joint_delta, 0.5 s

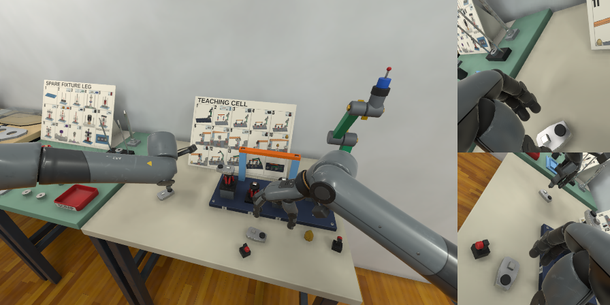R joints 51 41 -46 110 74 -70 -9, 533 15 93, 0 0 -100, 24 97 0, 75, tips 17 1 123, 28 92 125, 6 92 125, -13 40 67. L joints 79 84 -97 110 55 -72 110, 600 398 73, 0 -1 -100, -57 -82 1, 46, tips 16 -16 124, 26 -78 125, 6 -78 125, -13 -40 67. Torso joints 538. Base. Head 17 33. Camera 136 26 553, 80 24 -55, 29 -96 0

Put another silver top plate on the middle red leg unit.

R516434456443498518440500t500500500i500499500r500500500 L487503498490496504513499t500500500i500500500m500499500r500500499 B500500500 E499501
